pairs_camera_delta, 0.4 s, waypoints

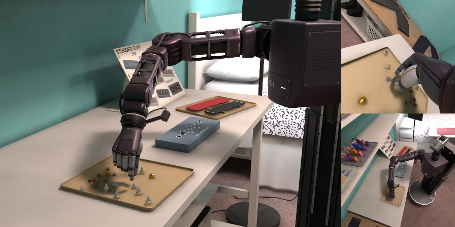R -94 151 1040, 0 96 27, -21 27 -94, 6, tips 13 26 104, 13 52 106, 6 37 62, -9 34 55, -18 33 50. Base. Camera 475, 0 -96 -27

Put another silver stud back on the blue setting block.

position x=+1 y=+24 z=+7 grip=-1 thumb thumb_x=+0 thumb_y=+0 thumb_z=+0 index index_x=+0 index_y=+0 index_z=+0 middle middle_x=+0 middle_y=+0 middle_z=+0 ring ring_x=+0 ring_y=+0 ring_z=+0 little little_x=-1 little_y=+0 little_z=-1 | base forward=+0 left=+0 turn_left=+0.0
